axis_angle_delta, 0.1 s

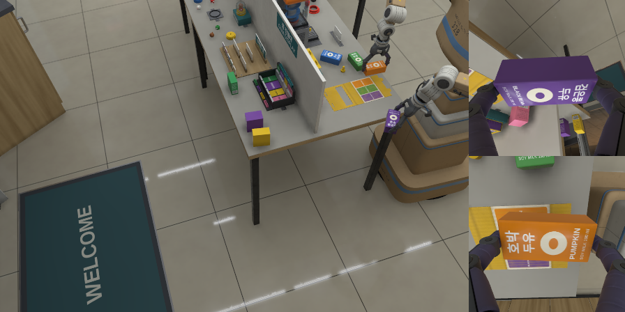R 419 -132 852, 0 0 -100, -100 1 0, 98, tips 0 -58 147, 0 57 147. L 526 262 921, 33 -21 -92, 54 84 0, 98, tips 0 57 147, 0 -58 147. Base. Camera 1384 1273 2342, -9 -58 -81, -97 23 -5

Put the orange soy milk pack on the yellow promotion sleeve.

right position: 0.0 -0.1 0.0; rotation: -0.84 -0.47 -0.28 0.1; gripper: 8.3; thumb: 0.0 1.0 0.0; index: 0.0 -1.4 0.1
left position: 0.0 -0.1 0.1; rotation: -0.94 0.31 -0.13 0.1; gripper: 8.3; thumb: 0.0 -0.9 0.1; index: 0.0 1.5 0.1
base: 0.7 -2.8 1.8
